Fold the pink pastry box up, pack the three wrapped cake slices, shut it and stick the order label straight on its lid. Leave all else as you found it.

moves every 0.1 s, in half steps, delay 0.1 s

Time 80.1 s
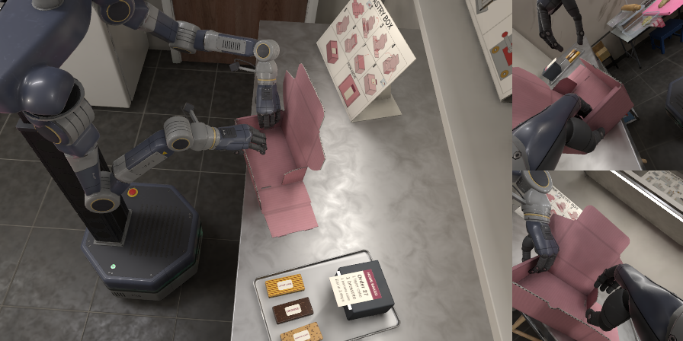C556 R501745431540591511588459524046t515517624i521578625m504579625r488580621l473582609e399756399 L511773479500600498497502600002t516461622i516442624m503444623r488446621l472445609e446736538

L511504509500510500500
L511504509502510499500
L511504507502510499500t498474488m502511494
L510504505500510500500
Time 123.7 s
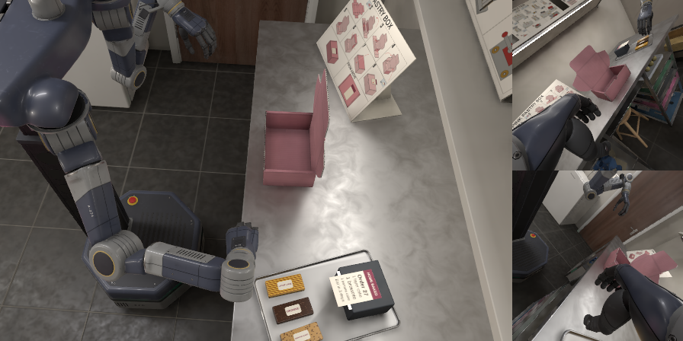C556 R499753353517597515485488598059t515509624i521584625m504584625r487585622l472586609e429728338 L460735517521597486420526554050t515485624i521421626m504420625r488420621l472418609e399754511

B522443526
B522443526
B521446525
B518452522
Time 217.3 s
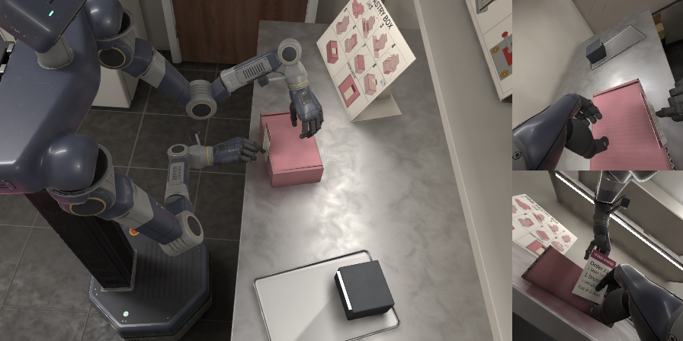C556 R506771444583556507556417505012t515530625i514571627m507543574r490540566l479539560e457746364 L539751454499600501450499586034t515478624i521429625m504429626r488428621l472426609e463737469

Ri501494499
hold
R497498499 Lt500501500i499499501
Lt500508501i499490502m500509494r500505498l500501500
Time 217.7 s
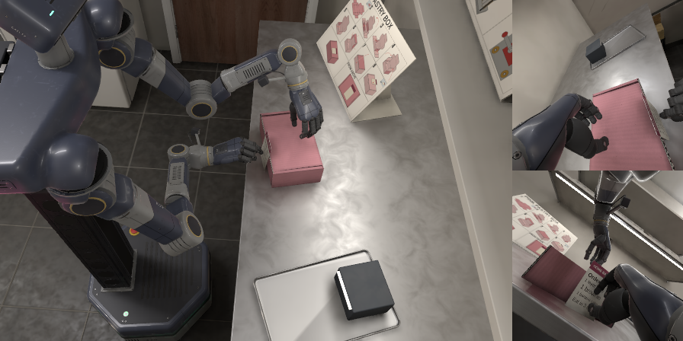C556 R506771444583556507556417505008t515530625i515564625m507543574r490540566l479539560e457746364 L538751454499600501450499586034t515478624i521429625m504429625r488428621l472426609e463737469

Lt500520502i497478502m501522478r501519487l503515496
Lt500529500i495474499m502527459r502530467l507532480
Lt500527497i495476496m501518460r502526453l507533461
Li498486496m501506475r502512460l504518460
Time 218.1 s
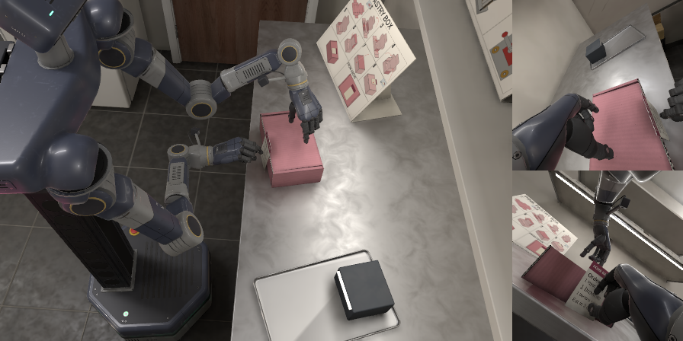C556 R506771444583556507556417505008t515530625i515564625m507543574r490540566l479539560e457746364 L538751454499600501450499586056t515501626i517405627m505455594r489454599l476451598e463737469

Li499493498m501501490r501502481
Lm500500495l500500489
Lm500499496r500500498l501500498
L497496499500498500500t500494502i499503501r500499496l500500496
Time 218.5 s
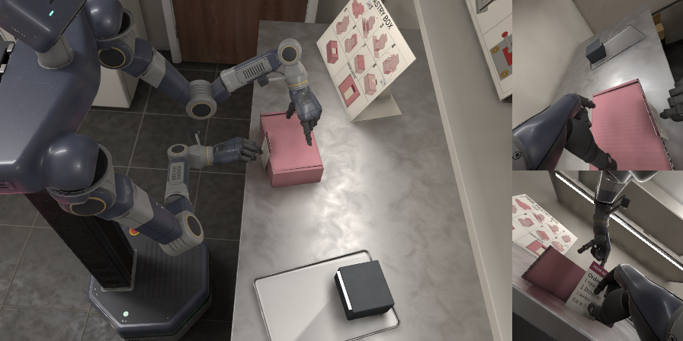C556 R506771444583556507556417505008t515530625i515564625m507543574r490540566l479539560e457746364 L538751454499600501450499586071t515512623i516394624m506457576r490461570l479461563e463737469

L491472499496482501500t500484502i499511502
L483444499491462505500t501484501i500511501
L477430499487452506500t500489500i500512501
L474428498485450507500t500492499i500511500
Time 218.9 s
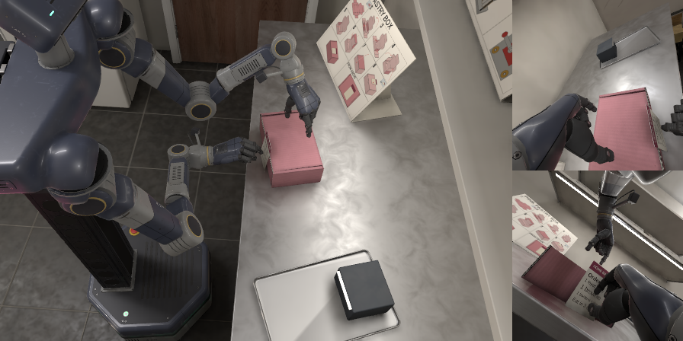C556 R506771444583556507556417505008t515530625i515564625m507543574r490540566l479539560e457746364 L536743454497600496434501575051t515497625i515405625m506456574r490460566l479461560e463737468

L466444498485448507500t500487500i500512500
L458464499485448507500t500486500i500511500
L449482498487450506500t500488500i500511500
L441496498487450506500t500496500i500508500
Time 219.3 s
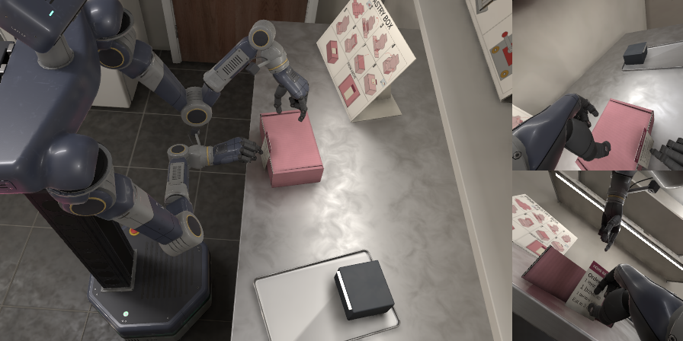C556 R506771444583556507556417505008t515530625i515564625m507543574r490540566l479539560e457746364 L527732454497598482408505539029t515482625i515420626m506456574r490460566l479461560e457742464

L436502497485450507500t501494499i501509499m500500499r500500499l500500499
L436504497485450507500t500502500i500502500m500501500r499500500
L441510498488452508500t500497500i500504500m500500501
L444516497488456508500t501489498i501512498m500500499r500500499l501500499
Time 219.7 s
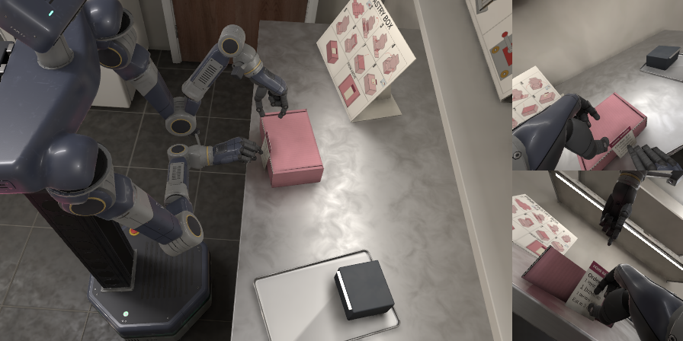C556 R506771444583556507556417505008t515530625i515564625m507543574r490540566l479539560e457746364 L513734453502596471400502501023t515480624i515427625m506457574r490460565l478461559e445749461

L463512497493470504500t500499500i500502500m500499500r500500501l501500500
Lt500492499i500508499m500500499r501500500
L497500499t499504501i499495501m500500501r500500501
hold
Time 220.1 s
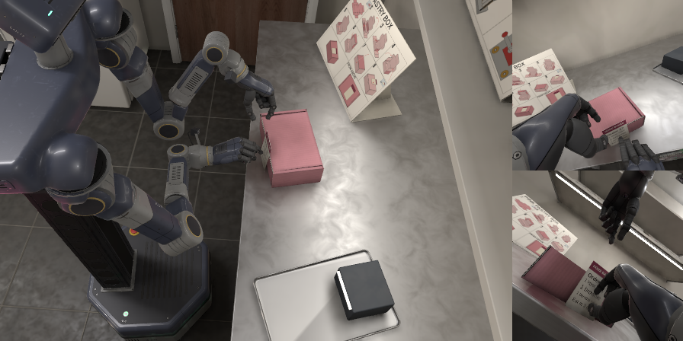C556 R506771444583556507556417505008t515530625i515564625m507543574r490540566l479539560e457746364 L509735453504595468401500488013t515473624i516434625m506456574r490460566l479461559e439751460

hold
hold
R491502499 L509518489504500505500t500498500i500502500
R487506498 L520538479507500510500t501489498i501510498m500500499r500500499l500500499
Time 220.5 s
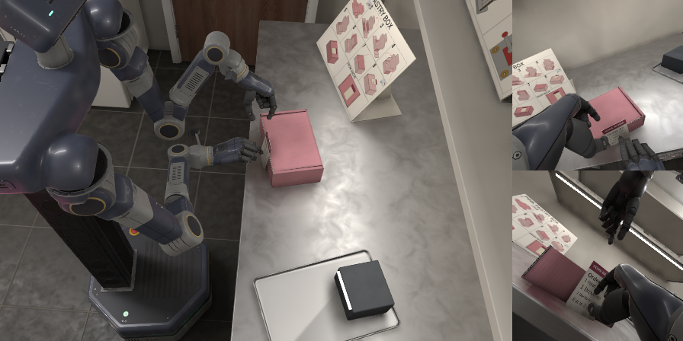C556 R506771444583556507556417505008t515530625i515564625m507543574r490540566l479539560e457746364 L509736453503595469401500488019t515477624i515430625m506456574r490460566l479461559e439751460

R486508496 L526544475509500514500t500496500i500503500m500500499r500500501l500499500
R486506496 L526542475510500511500t501491498i501509498r500500499
R489504497 L520540479509500510500t502481494i503519494m500500497r500500497l500499498
L513538483507500508500t500497499i500503499m500500501r500500499l500501500
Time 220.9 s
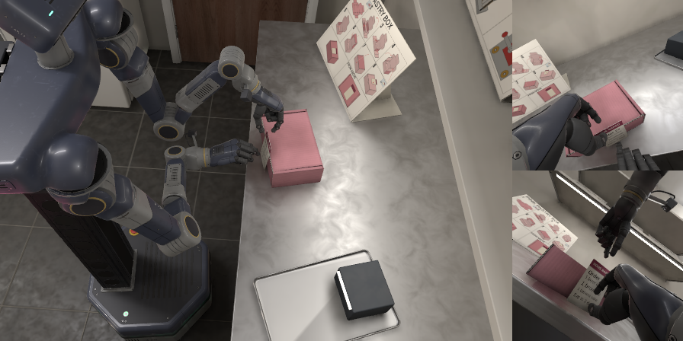C556 R503773444583556507556417505008t515530625i515564625m507543574r490540566l479539560e456747364 L515746448494597475401491488006t516468623i516438624m506457573r490460566l479460559e440751459

L505532490504500505500t501491498i501508498m500500499r500500498l500500498
L498528494t498513504i497488504m500500502r500500502l500500501
L495528497l500500501
L494526500t499511503
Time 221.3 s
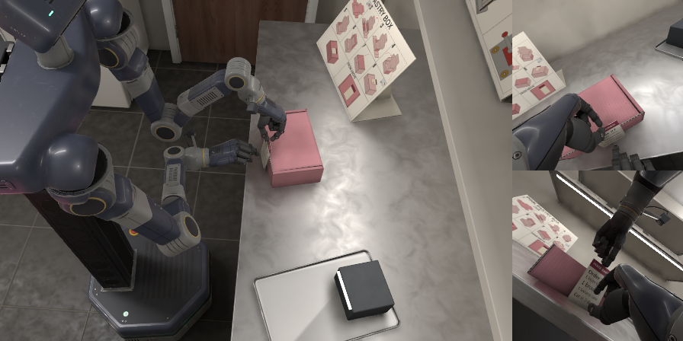C556 R503773444583556507556417505008t515530625i515564625m507543574r490540566l479539560e455747364 L516753446491597478402488487000t516464623i516441624m506457573r490460564l478460558e438752459

L496516499
Li500498500
hold
hold
hold
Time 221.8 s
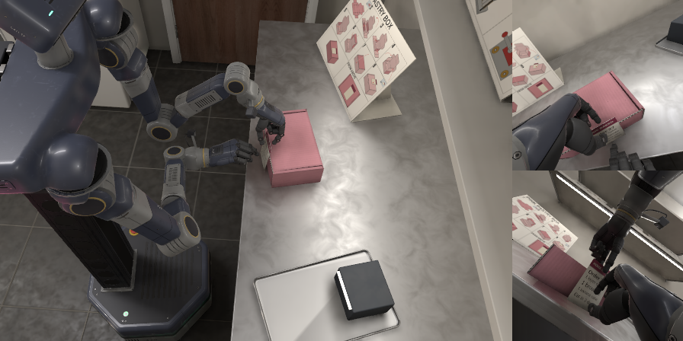C556 R503773444583556507556417505008t515530625i515564625m507543574r490540566l479539560e455747364 L515756446491597478402488487012t515472625i515435625m506456574r490460566l478461559e435753459

hold
Lt500493500i500505500
hold
Li500505500
Lt500494500i501505500
Lt500495500i501505500
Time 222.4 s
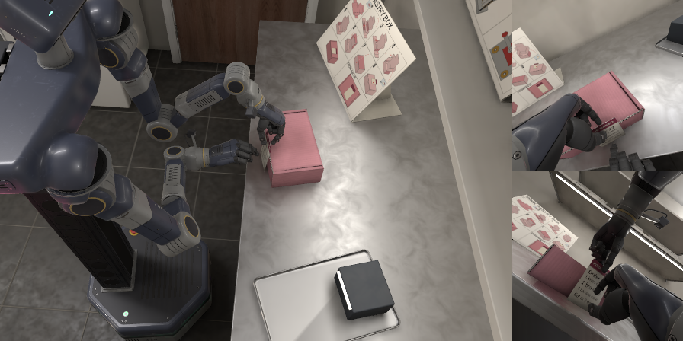C556 R503773444583556507556417505008t515530625i515564625m507543574r490540566l479539560e455747364 L515756446491597478402488487003t515466625i515439625m506456574r490460566l478461559e435753459

Lt500494500i501505500
Lt500494500i500505500
Li500505500
Lt500498499
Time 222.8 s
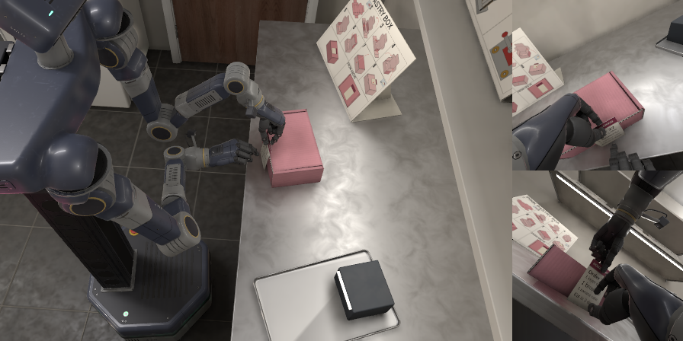C556 R503773444583556507556417505008t515530625i515564625m507543574r490540566l479539560e455747364 L515756446491597478402488487000t515460625i516445626m506456574r490460566l478461559e435753459

Lt500494498i501505498
Lt501489496i502509496m500500497r500500497l501500497
Lt501487495i502510495
Lm500500497r500500497
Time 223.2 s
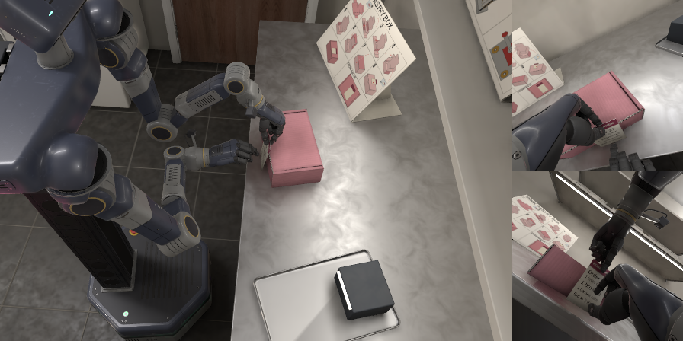C556 R503773444583556507556417505008t515530625i515564625m507543574r490540566l479539560e455747364 L515756446491597478402488487000t515458625i516446626m506456573r490460565l478461559e435753459

Li502512496m500500497r500500497l501499498
Lm500500497l501499498
Lm500500497r500500497l500500498
Lm500500497r500500497l500500498
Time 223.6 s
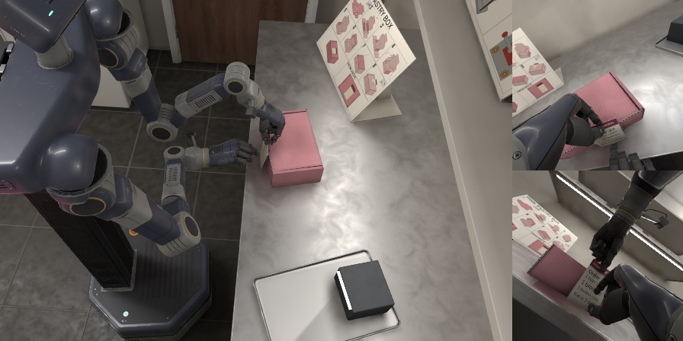C556 R503773444583556507556417505008t515530625i515564625m507543574r490540566l479539560e455747364 L515756446491597478402488487000t515457624i517447626m506456569r490460561l479460555e435753459

Lm500500497l500500498
hold
Lm500500497r500499498l500499498
hold
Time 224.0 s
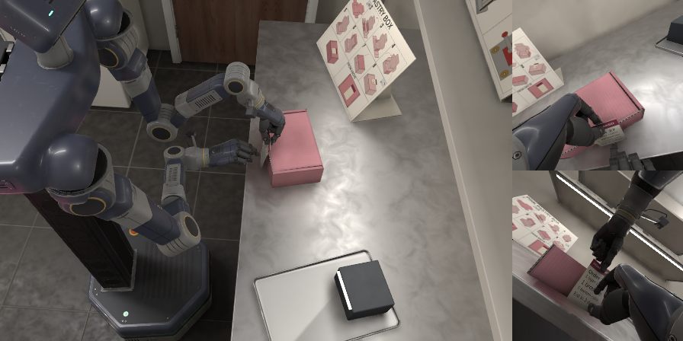C556 R503773444583556507556417505008t515530625i515564625m507543574r490540566l479539560e455747364 L515756446491597478402488487000t515457624i517447626m506456566r490460558l479460553e435753459

hold
R500494500e507492502 L497494499t502489496m500499499r499499499l500499499
R500482500e507478502 L497480499e501482496
R497466499e503466501 L498464501e503466495
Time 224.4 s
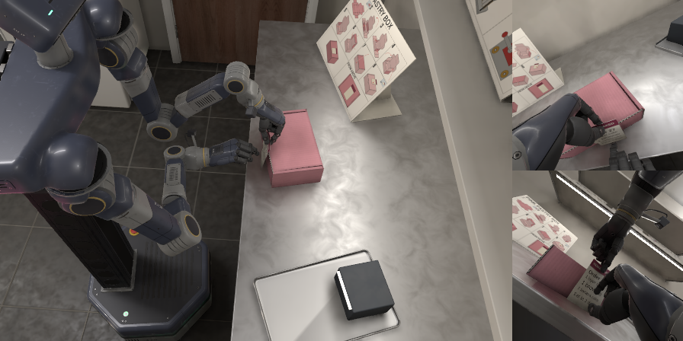C556 R503772444583556507556417505008t515530625i515564625m507543574r490540566l479539560e456746364 L515755446491597478402488487000t515457624i517447626m506456563r490459557l478459551e435752459

R497454497e499460498 L497454499r500498499e505458496
R497448499e499458498 L497450499e508456498
R497452499e500458500 L497452499e506456500
R497462499e501458502 L498462501e498460501
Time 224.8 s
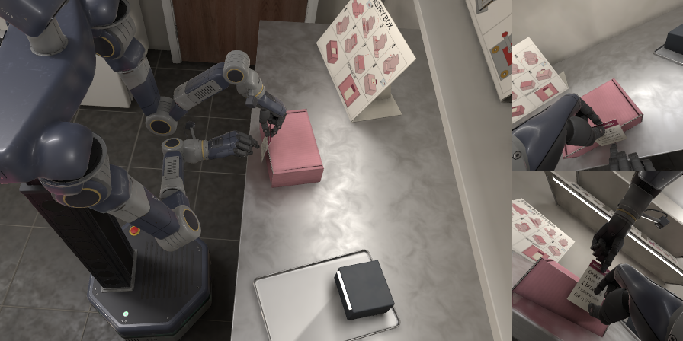C556 R503762444583556507556417505008t515530625i515564625m507543574r490540566l479539560e456738363 L515745446491597478402488487000t515457624i517447626m506455563r490457556l478458551e436744458

R499478498e499466504 L498478501e492468501
hold
R498500501
hold
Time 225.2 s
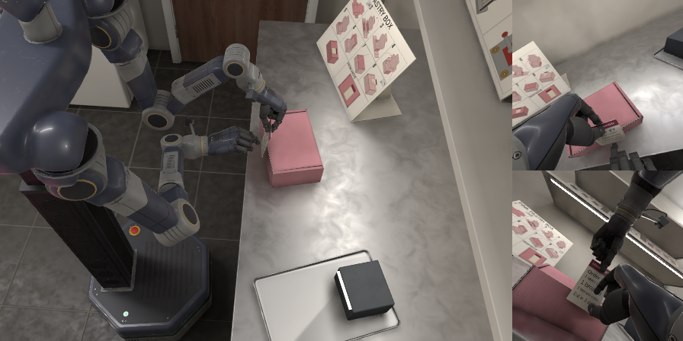C556 R503758444583556507556417505008t515530625i515564625m507543574r490540566l479539560e456731364 L515741446491597478402488487000t515457624i517447626m506455563r490457556l478458551e434737459

hold
hold
R484498482 L497474499
R470498466500498500500 L500452500
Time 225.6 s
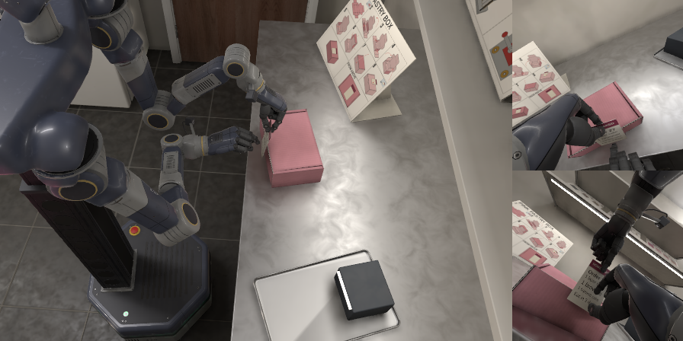C556 R503758443583556507556417505008t515530625i515564625m507543574r490540566l479539560e456731364 L515741446491597478402488487000t515457624i517447626m506455563r490457556l478458551e435738459

R469494457499488504500e501498439 L511450503500496506500
R475492454499478511500e524482419 L523460505500494515500
R484494450497468516500e544460402 L539482511501490523500
R489496453495462518500 L551502515500488527500
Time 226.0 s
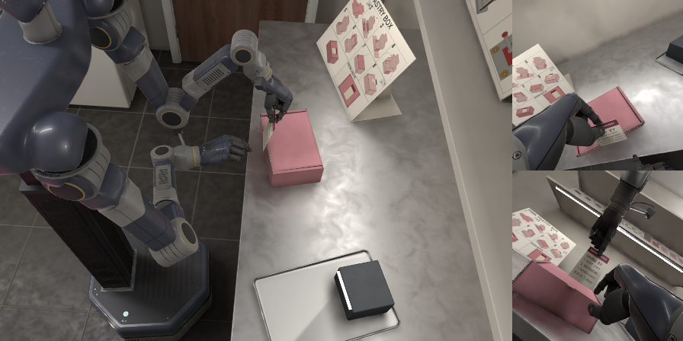C556 R497757434578561516559420512008t515530625i515564625m507543574r490540566l479539560e457731351 L519731447485596477403481484000t515457624i517447626m506455563r490457556l478458551e446733457

R492500469496476514500 L554510518501486529500
R494500489 L550512520500486527500
L540518519501488523500
R496498501500500500500 L530526516502490518500
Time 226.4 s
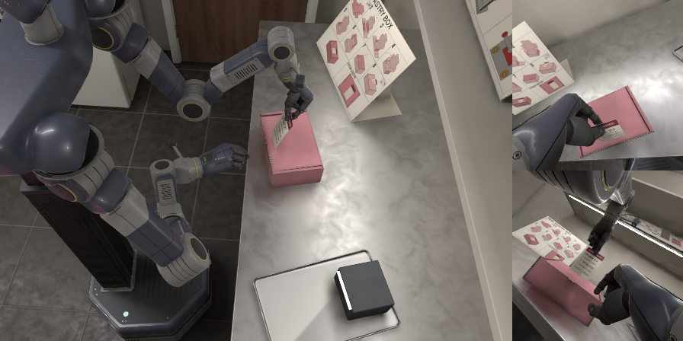C556 R495757429570567526563426523008t515530625i515564625m507543574r490540566l479539560e464723337 L531734451464590475413458474000t515457624i517447626m506455563r490457556l478458551e463722457

L515518508501494510500
hold
hold
L497498499499500498500t503489496
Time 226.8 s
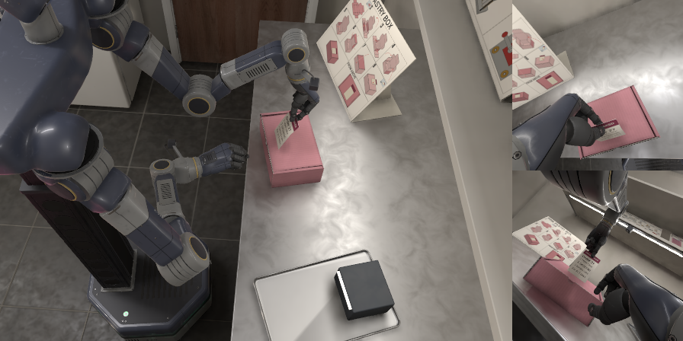C556 R495757429570567526563426523008t515530625i515564625m507543574r490540566l479539560e464723337 L533737452461588474416454471000t515457624i517447626m506455563r490457556l478458551e465720457

Rt508490500i504507500m499495502r500496502l502498502
Rt514474500i504508500m499500506r499501508l501501507
Rt513469501i505509500m499503509r499502509l500501508
Rt513470498i503511500m499504510r498502509l498501508
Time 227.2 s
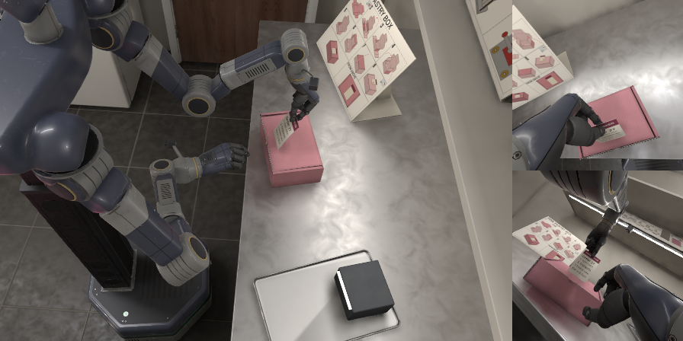C556 R495757429570567526563426523026t525514625i519570625m506541578r490539571l480538564e464723337 L533737452461588474416454471000t516457624i517447626m506455563r490457556l478458551e465720457

Rt513476495i502509500m500505510r499504509l498502508
Rt515479491m500506509r499504509l498503508
Rt515486492m500507509r500505509l499504508
Rt517493492m499507509r500506509l500505508
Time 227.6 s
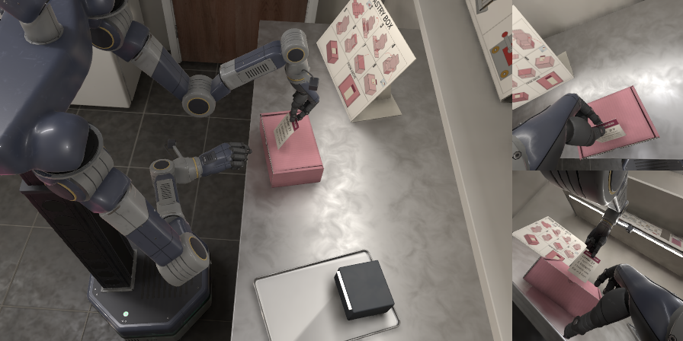C556 R495757429570567526563426523069t544481618i521580625m505549592r489544584l477542575e464723337 L533737452461588474416455471000t516457624i517447626m506455563r490457556l478458551e465720457

Rt518498493m500508509r500507509l500506507
Rt516500494m500509508r500508508l499506507
Rt513501494m500510508r500508508l499507507
Rt515502492m500509507r500509508l499506506
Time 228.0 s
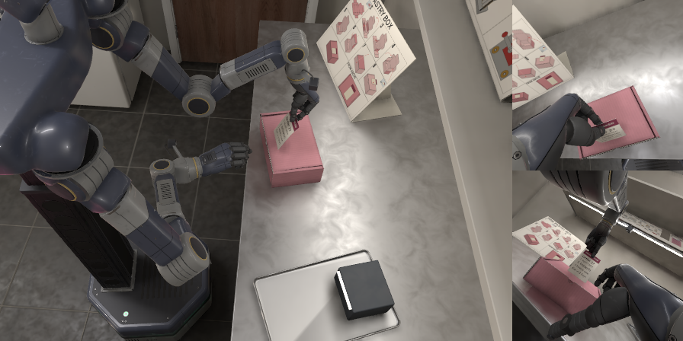C556 R495757429570567526563426523075t562479611i521580625m505558602r489552594l477548583e464723337 L533737452461588474416455471000t516457624i517447626m506455563r490457556l478458551e465720457

Rt515502492m500506506r499508507l500505505
Rt510501495m500504505r499506506l500503504
Rt510502494m500503505r500504505l500502504 L496504499501500502500
Rt513504491m499503504r500503504l500502504 L493508498503500503500
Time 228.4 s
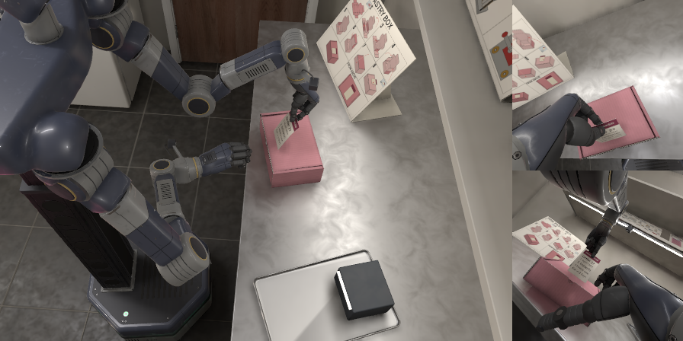C556 R495757429570567526563426523077t578481602i521580625m505566610r488561603l476554590e464723337 L533737452461588474416454471000t516457624i517447626m506455563r490457556l478458551e465720457

Rt514505489m499503504r500503504l500502504 L491512499
Rt514505488m500503504r500503504l500503503 L496512499501502502500
Rt512504489m500503504r500503504l500503503 L507514502
Rt508503492m500503504r500503504l500503503 L518516503499500503500
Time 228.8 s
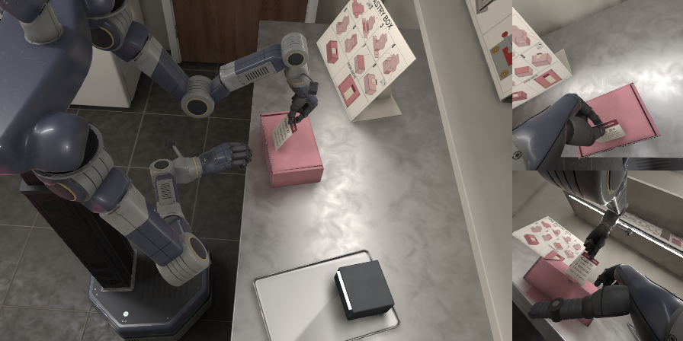C556 R495757429570567526563426523073t595487590i521580625m504570615r488565608l476557595e464723337 L533740452459588475416453471000t516457624i517447626m506455563r490457556l478458551e464721457

Rt509504489m500503504r500503504l500502503 L522518503
Rt511507486m500503504r500503504l500502503 L522520503501500502500
Rt511506486m500504504r500504504l500502503 L520522504501500504500
Rt508505488m500504503r500504503l500503503 L518522503499500504500
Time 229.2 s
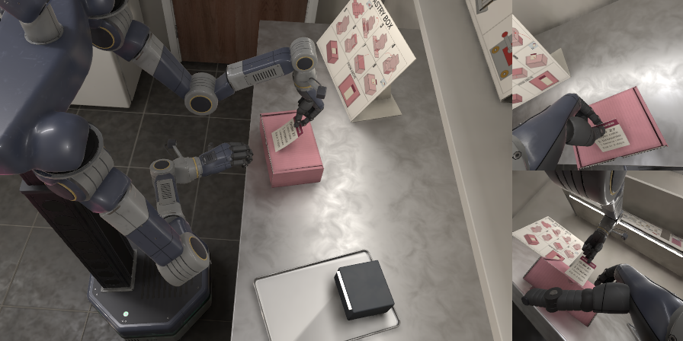C556 R495757429570567526563426523069t608493575i521580625m504574621r488569614l476560599e464723337 L538744453457587475418451472000t516457624i517447626m506455563r490457556l478458551e467718457

Rt508507486m500505503r500504503l500503503 L516522503
Rt508509483m500504503r500504503l500504503 L513526502499500503500
Rt507508485r500504503l500504503 L511528503
Rt505507485r500504503l499504502 L509526501501500502500
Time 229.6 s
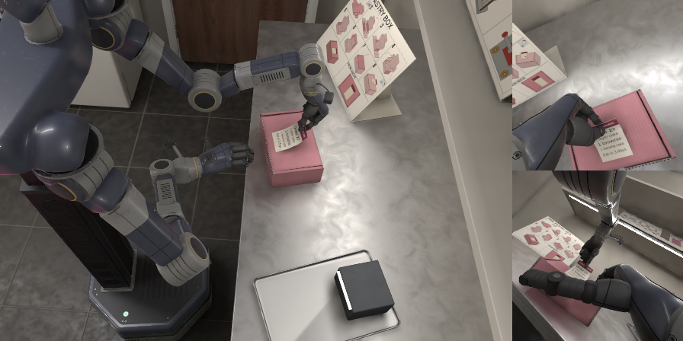C556 R495757429570567526563426523063t618502557i521580625m504580625r488574618l476564603e464723337 L542750453454585474419448472000t516457624i517447626m506455563r490457556l478458551e469716458

Rt504506487r500504503l499504502 L504516501
Rt503506487r500504502l500504502
Rl501504502
Rl501504502
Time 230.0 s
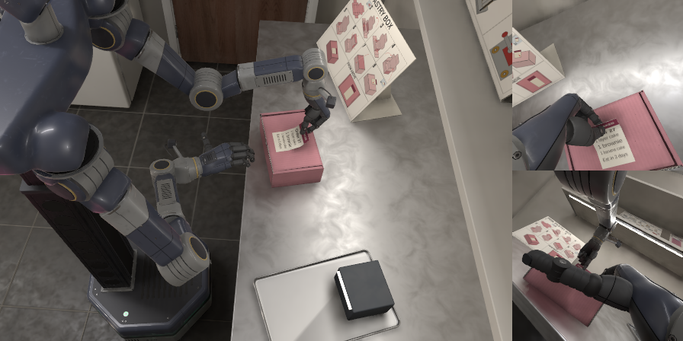C556 R495757429570567526563426523055t623510540i521580625m504580625r488580621l473570606e464723337 L543753454453585475420447472000t516457624i517447626m506455563r490457556l478458551e470715459

Rl501505502
Rl501505501
Rl500506501
Rl500506501 L498498501
Rl500505501
Rl500504500
hold
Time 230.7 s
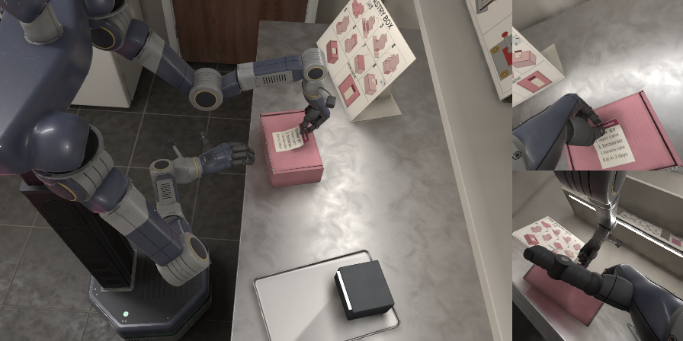C556 R495757429570567526563426523054t623511538i521580625m504580625r488580621l473582609e464723337 L543753454453585475420448472000t516457624i517447626m506455563r490457556l478458551e470715459

hold
R518500524501500502500 L500500500
R537502545503498503500 L501502502t504489496i501511495
R544504553503498503500 L501504502
R544504553503500503500e509506541 L500504500
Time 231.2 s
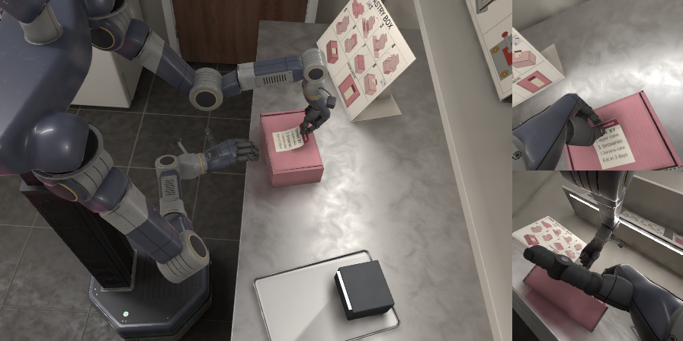C556 R501758436569568527564426522054t623511538i521580625m504580625r488580621l473583609e464724342 L543754454453585475420448472000t516458624i517447625m506455563r490457556l478458551e470715459

R542504554503498503500e514500544 L498504501
R542506552503498503500e514498544 L498502501
R541518543e512496543
R538528532e510496539
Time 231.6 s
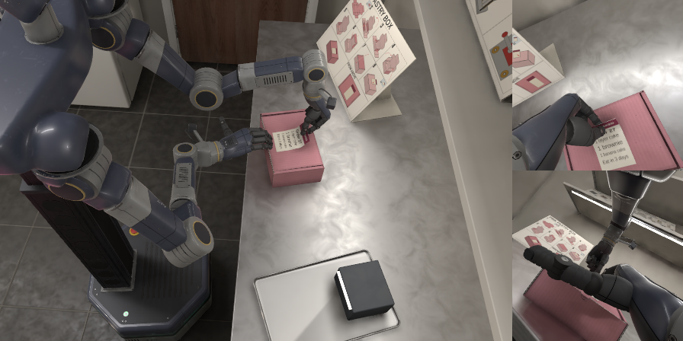C556 R510759446567569528566428521054t623511538i521580625m504580625r488580621l473583609e466725350 L544755454453585475420448472000t516458624i517447625m506455563r490457556l478458551e470715459

R523526518
R506522504
R497518499
R496516499
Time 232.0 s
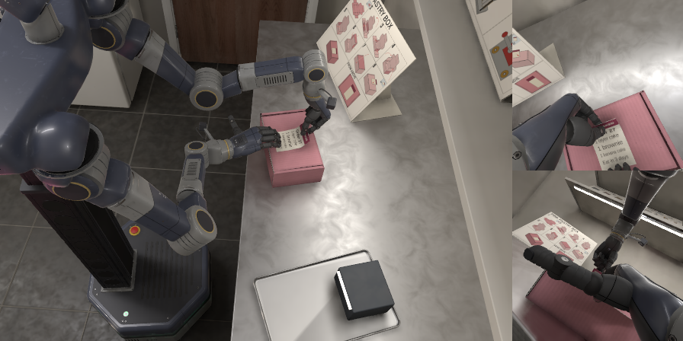C556 R515765450567569528566428521054t623511538i521580625m504580625r488580621l473583609e467725355 L544755454453585475420448472000t516458624i517447625m506455563r490457556l478458551e470715459

R498510501
R500504500501500502500
Rm500498500 Lt503489497
Rm500496500
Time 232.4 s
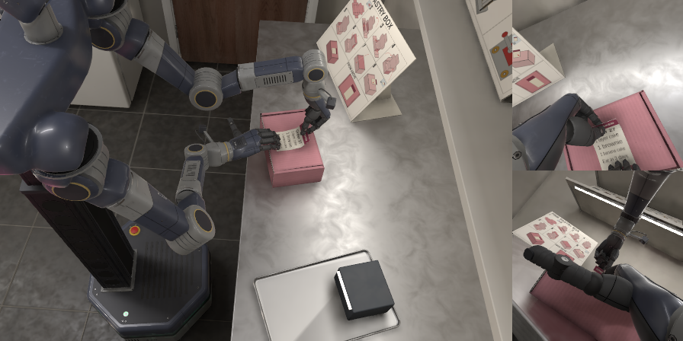C556 R515767451567569529566428521055t623511538i521580625m504582625r488580621l473583609e466725356 L543755454454585475420448472000t516458624i517447625m506455563r490457556l478458551e470715459

R499504498m499495500
R499508498m499494500
R500514500m499493500
Ri499500500m500491499
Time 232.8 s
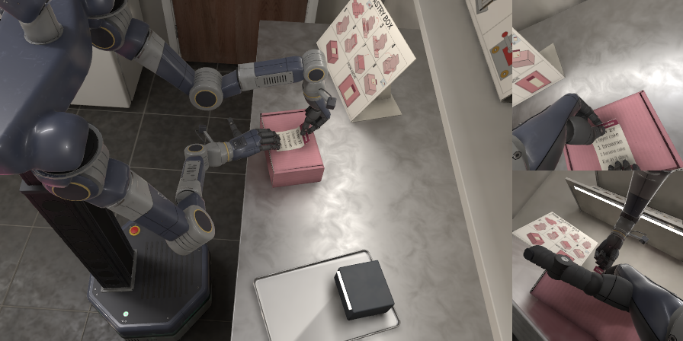C556 R515767451567568529565427521055t623511538i521580625m504582625r488580621l473583609e466725356 L544755454454585475420448472000t516457625i516447625m506455563r490457556l478458551e470715459

R501510497i499499500m501489499
R504500499m501487498
R506488500i500498500m501486498
R515488501m501486497e512490498
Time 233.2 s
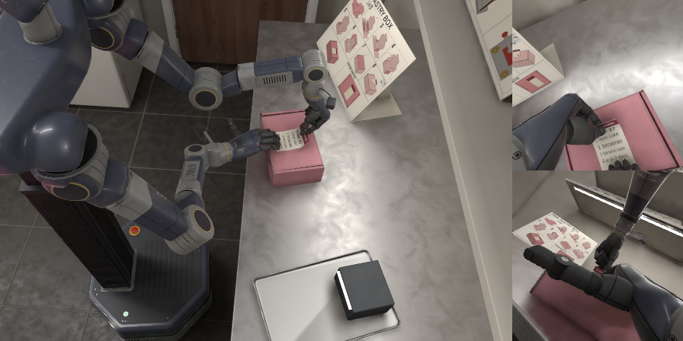C556 R515767451567568529565427521054t623511538i520580625m504581626r488580621l473583609e466725356 L543755454453585475420448472000t516457625i516447625m506455563r490457556l478458551e470715459

R521494501i501500500m500492498e516488503 L497498499
R515504500m500501500
R506514500i500501500m498513503
R504522499m498516503
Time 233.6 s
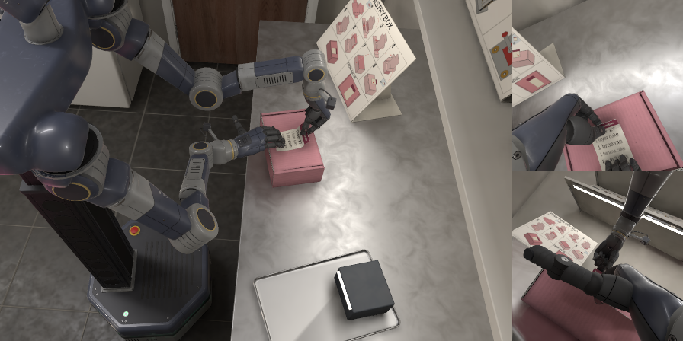C556 R518765451567569529566427521050t623511538i521580625m505572623r488580621l473583609e468724357 L543755454454585475420448472000t516457625i516447625m506455563r490457556l478458551e470715459

R502522499m497516502
Rm498512501
Ri500498500m500503501r499499501
R501508497i500495500m502493500r499497502
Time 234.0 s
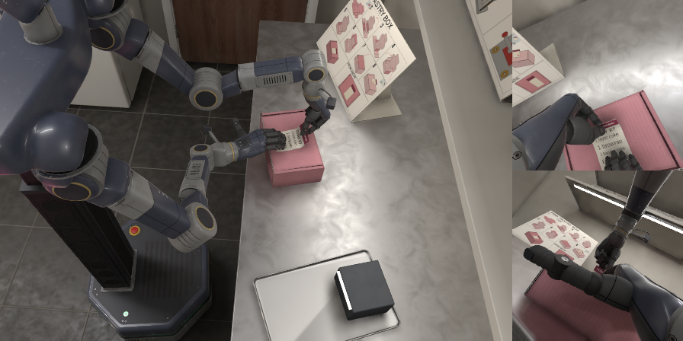C556 R518768451567568529565427521060t623511538i521583625m502591626r488582621l473583609e467724357 L543755454454585475420448472000t516457625i516447625m506455563r490457556l478458551e470715459

Ri500493500m502489499r499496502
Ri500491500m501491499r500494501
Ri500490500m501491498r500492500 Lt502489496
Ri500489500m501488498r500492498 Lt501494498i501505498
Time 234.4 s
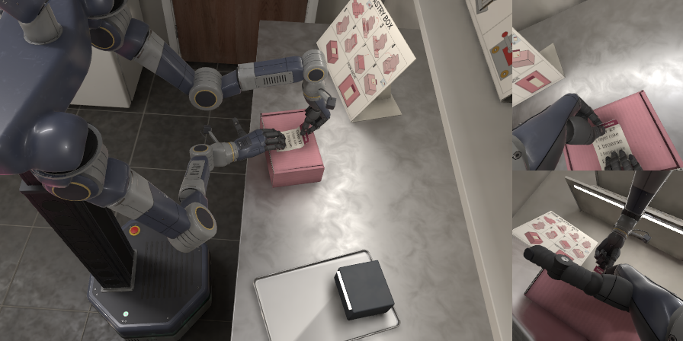C556 R519767451567568529565427521057t623511538i521581625m504585626r487582623l473583609e467724357 L543755454454585475420448472000t516457625i516447625m506455563r490457556l478458551e470715459

Ri500490499m501485497r501494498 Lt501500500i500501500
Rm500485497r501496498 Lt500502500i500499500
Ri499494498m500485497r501499498 Lt500503500i499497500
Ri498497499m499485497r500502498 Lt500504500i499496500
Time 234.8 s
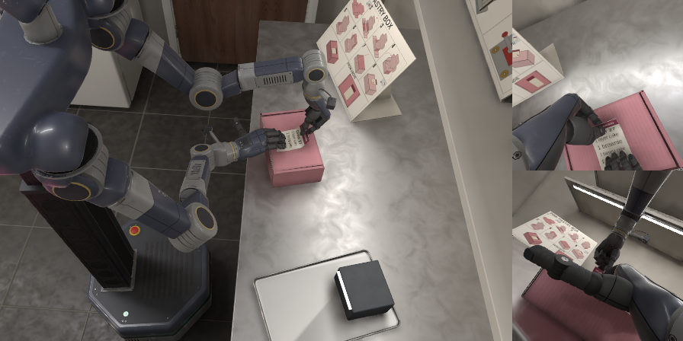C556 R519767451568567529564426521053t623511538i522577626m505581625r488578621l473583609e467724357 L544755454454585475420448472000t515458625i516446625m506455563r490457556l478458551e470715459

Ri498500499r499505499 Lt500510500i499491500m500500502r500501502l500501501
Ri498502500m499486497r499504501 Lt500510500i499488500m500501505r500503503l501503503
Ri499503500m499486498r500502502 Li499488500m500501504r500502506l500501504
Ri500504501r500499502 Li499490500m500501507r500501504l500501503
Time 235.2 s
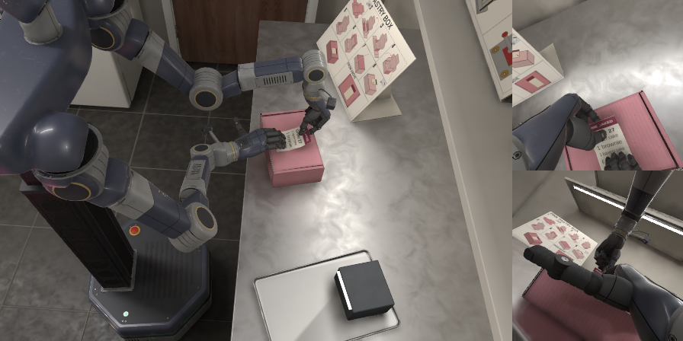C556 R519767451568567529564426521054t623511538i520579625m504582625r487582620l473583609e467724357 L543755454453585475420447472006t515468625i516438625m506456566r490459558l478460553e470715459

Ri502504501m499486498 Lm500499504r500500503l500499504
Ri502502501m500485497r500499500 Li499495500m500499504r500500502l501501504
Ri501498500 Li499497501m500500502r500500502l501501504
Rm501484496 Li500505501m500500502r500500502
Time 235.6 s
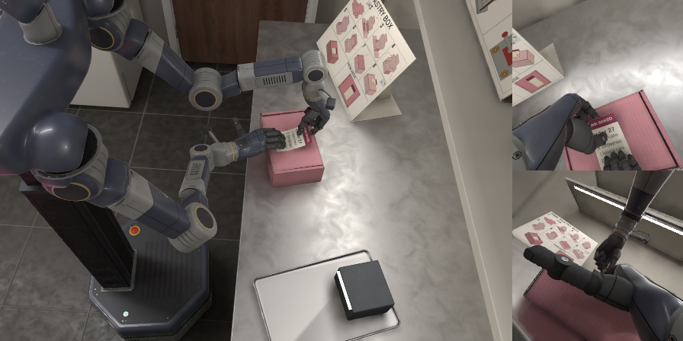C556 R519767451568568529564426521057t623511538i521584626m503583626r487581622l473583609e467724357 L543755454454585475420448472012t515470625i515430625m506456571r490460562l478460557e470715459

Li500507501r500500502
Rm501484496 Li500507500m500500502r500500502
Ri500498500m500485497 Lr500500502
Ri500497500
